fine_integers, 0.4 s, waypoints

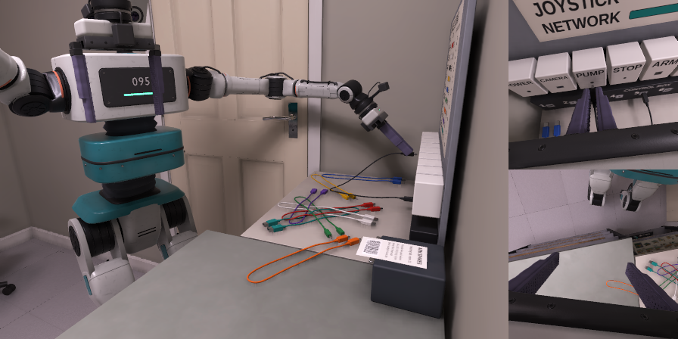R 351 -128 1133, 0 0 -100, 0 100 0, 128. L 594 636 952, 67 24 -70, 34 -94 0, 11. Base. Camera 1013 -391 1193, -71 64 -27, 68 73 -4
35057,-12817,113321,20,31416,28,12800,59366,63565,95161,-27408,-4830,-11482,1092,0,0,0

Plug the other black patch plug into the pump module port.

35064,-12787,113367,20,31416,26,12800,59556,63718,95151,-27410,-4827,-11482,0,-2,2,-5
